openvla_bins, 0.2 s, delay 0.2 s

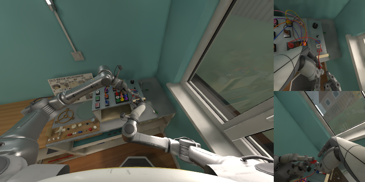R -15 47 634, -34 -53 77, 91 -40 12, 11, tips 15 32 134, 17 70 135, 7 47 79, -11 43 71. L -34 18 652, 75 66 9, 11 0 -99, 0, tips 17 -40 134, 18 -61 135, 7 -48 68, -11 -46 60. Base. Head 0 49. Camera 1635, 0 -66 -75

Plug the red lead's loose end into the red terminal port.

136 130 132 104 122 122 26 128 128 128 128 128 128 128 128 128 128 128 128 118 126 122 153 130 140 0 128 128 128 128 128 128 128 128 128 128 128 128 128 128 128 128 128
